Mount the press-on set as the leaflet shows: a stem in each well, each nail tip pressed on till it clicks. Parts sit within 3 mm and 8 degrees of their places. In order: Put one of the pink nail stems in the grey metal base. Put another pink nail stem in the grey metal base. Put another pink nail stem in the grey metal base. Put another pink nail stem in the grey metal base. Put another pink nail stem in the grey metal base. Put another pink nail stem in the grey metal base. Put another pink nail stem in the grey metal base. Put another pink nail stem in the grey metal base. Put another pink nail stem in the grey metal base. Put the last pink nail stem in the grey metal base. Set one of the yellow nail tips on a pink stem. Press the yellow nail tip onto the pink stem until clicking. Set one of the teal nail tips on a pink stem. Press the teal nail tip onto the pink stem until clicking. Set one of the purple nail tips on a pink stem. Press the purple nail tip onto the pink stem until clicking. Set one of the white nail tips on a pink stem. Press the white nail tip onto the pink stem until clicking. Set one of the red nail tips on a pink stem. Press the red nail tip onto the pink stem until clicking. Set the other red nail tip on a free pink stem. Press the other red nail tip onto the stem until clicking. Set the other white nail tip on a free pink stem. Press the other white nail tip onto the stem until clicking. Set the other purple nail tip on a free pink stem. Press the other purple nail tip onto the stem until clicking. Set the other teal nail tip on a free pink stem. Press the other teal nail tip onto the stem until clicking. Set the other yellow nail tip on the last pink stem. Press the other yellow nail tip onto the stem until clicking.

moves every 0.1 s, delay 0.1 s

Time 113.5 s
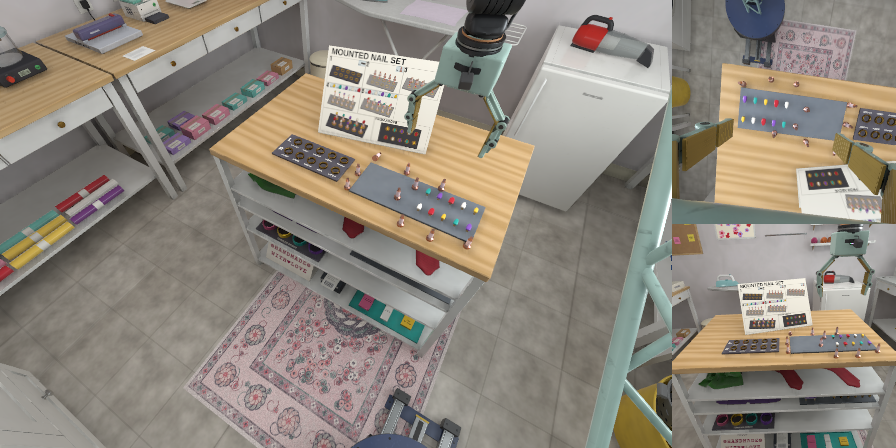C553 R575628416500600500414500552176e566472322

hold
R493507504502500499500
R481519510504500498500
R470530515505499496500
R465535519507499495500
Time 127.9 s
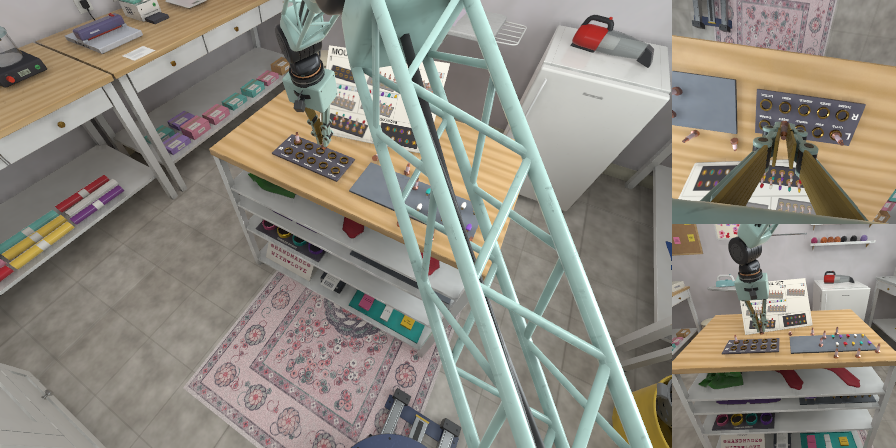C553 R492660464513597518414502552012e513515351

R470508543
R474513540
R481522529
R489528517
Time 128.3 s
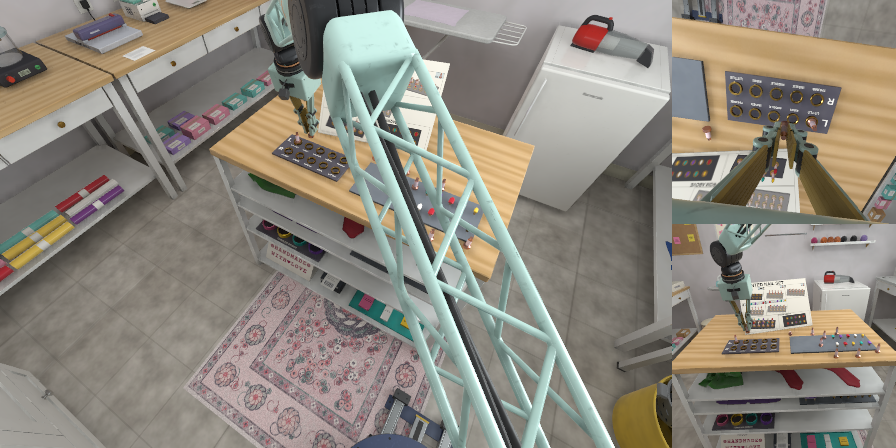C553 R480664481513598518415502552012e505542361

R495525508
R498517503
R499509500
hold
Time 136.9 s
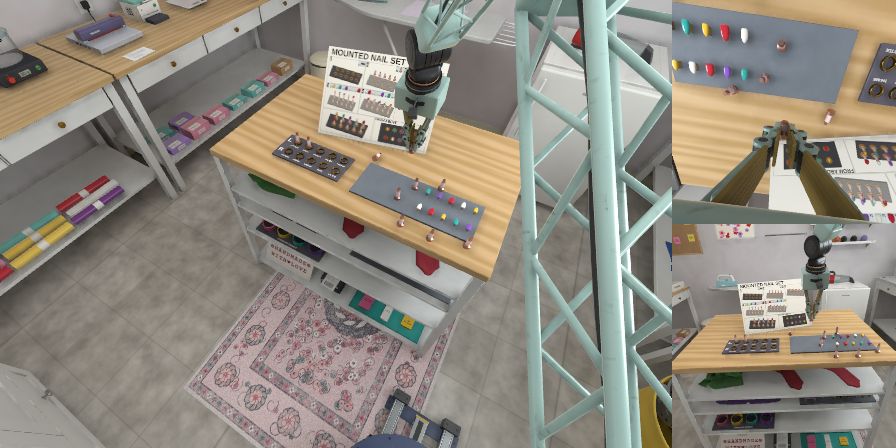C553 R561660458513597520414500552012e551504350

R444500515
R444500514
R444501515
R444500514
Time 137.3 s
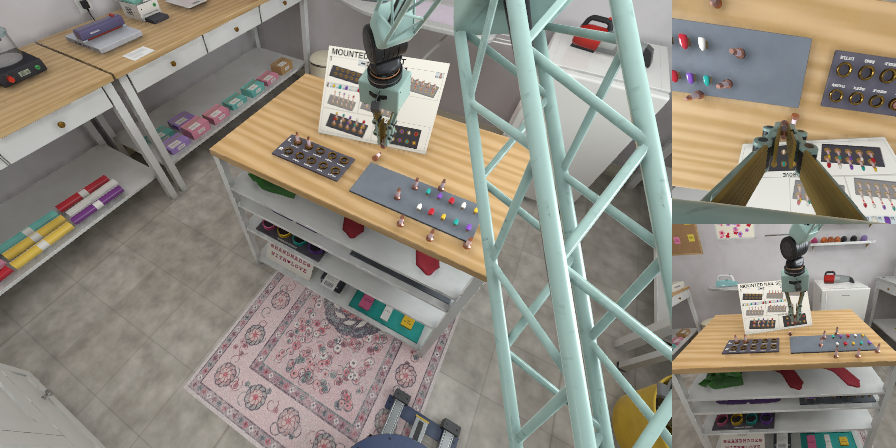C553 R541660463513597520414501552012e540508352

R444500514
R445501515
R445501515
R445501514
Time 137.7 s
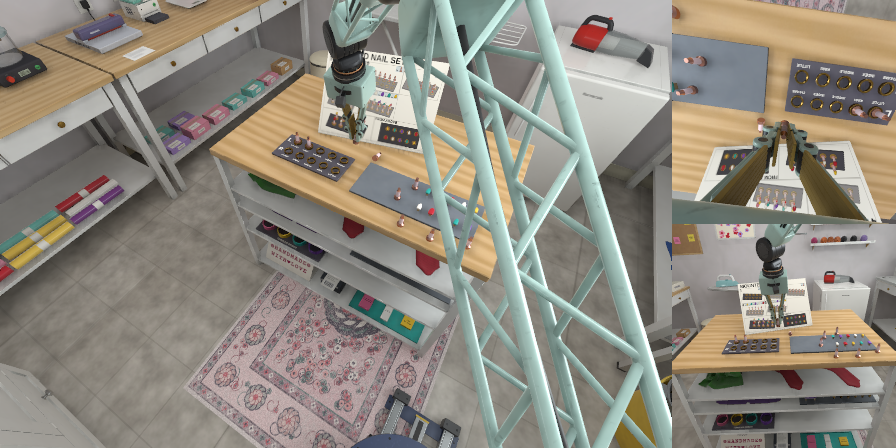C553 R515660470514597520414501552012e524518355

R446503514
R449508513
R462519511
R477527507
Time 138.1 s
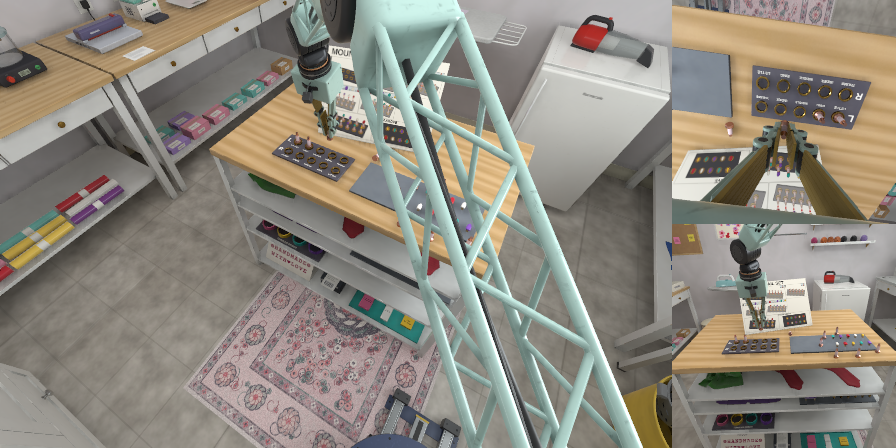C553 R496662475513597519414501552012e514526357

R490526503
R497518501
R500509499
R501503500
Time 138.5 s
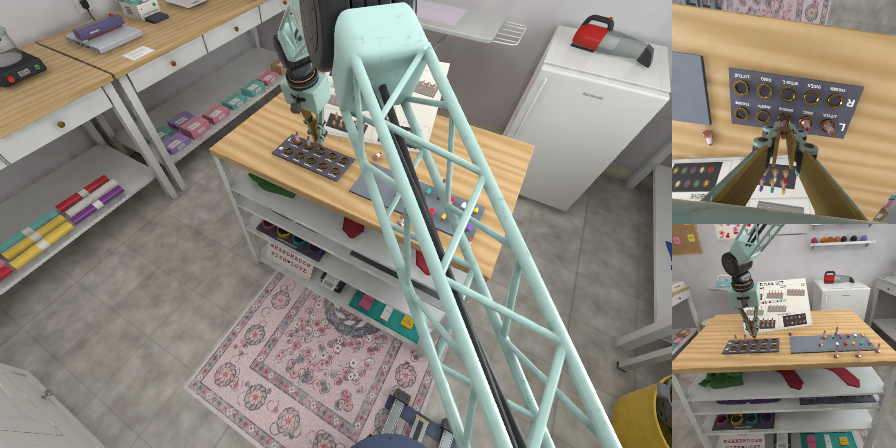C553 R489671477513597520414501552012e510535360

hold
hold
hold
R501505500
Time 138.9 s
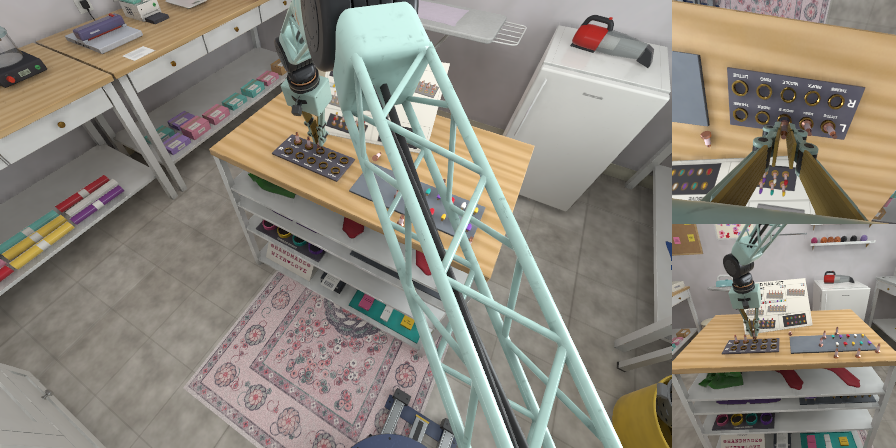C553 R490672477513597521414500551012e510534360

R501509500
R500512501
R500509500
R500508500
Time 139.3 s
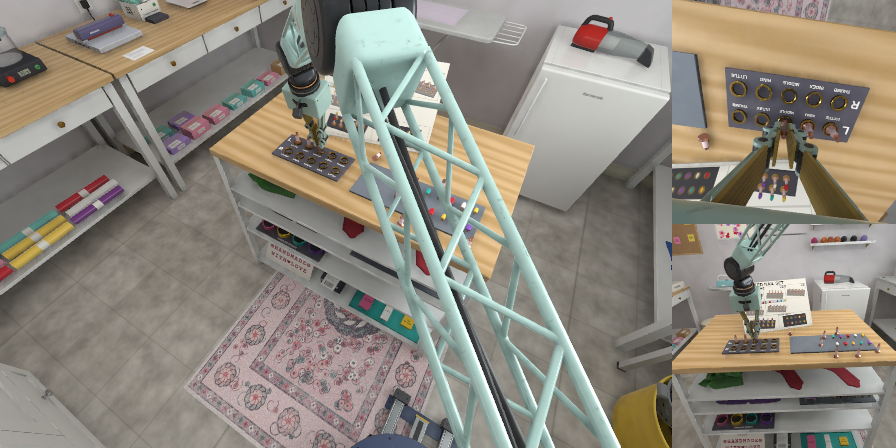C553 R490675477513597520414500551012e510536360

R500507500
hold
hold
R500501500
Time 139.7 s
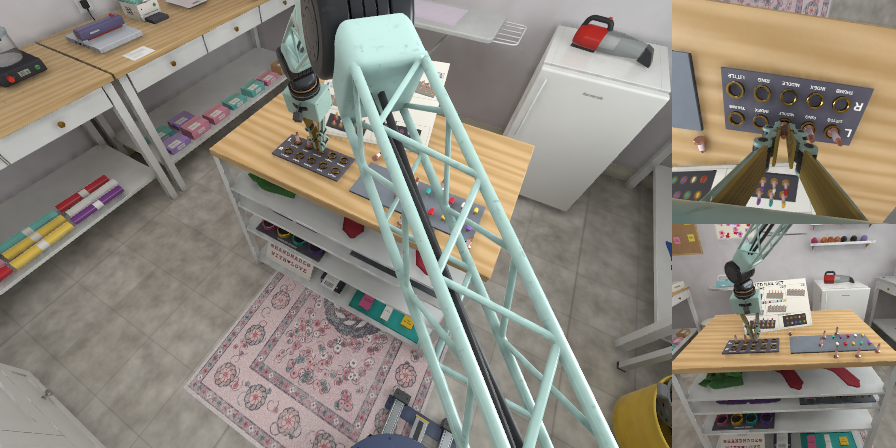C553 R490677477513597521414500551012e510538361

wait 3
R500501500500500500515
hold
hold
R500500500
hold
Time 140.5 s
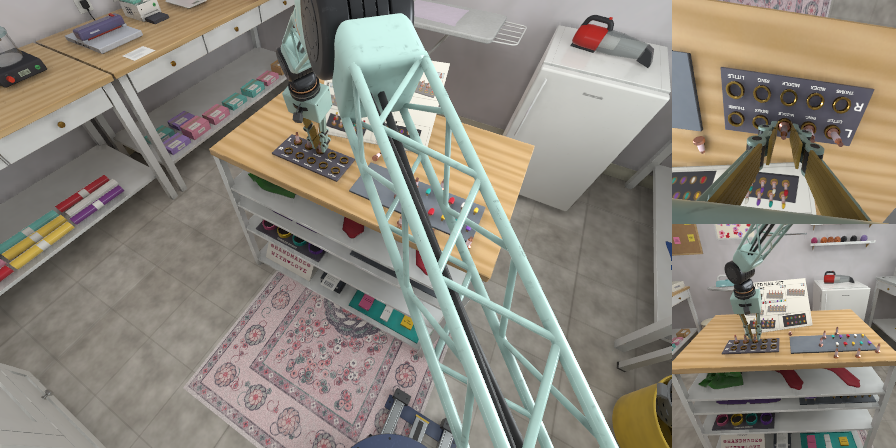C553 R490678477513597521414500551027e510538361

hold
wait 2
R502484499
R505468496500500500503
R515460486
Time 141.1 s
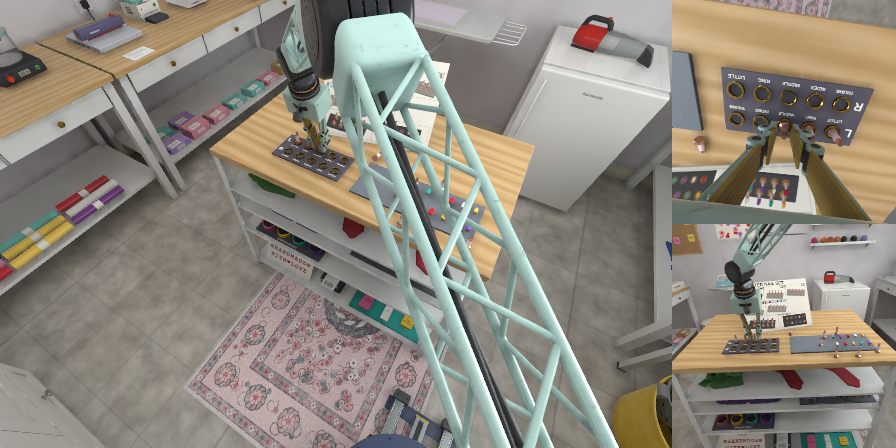C553 R490676476513597521414500551027e510536360

R526469476
R536483469
R540492465
R542499464
